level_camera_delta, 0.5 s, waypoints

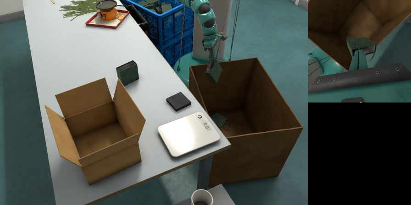R 281 936 1262, 19 97 -13, -42 -4 -90, 2. Camera 1667, -4 71 70, 100 6 0

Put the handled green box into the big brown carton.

R532621499508507514499
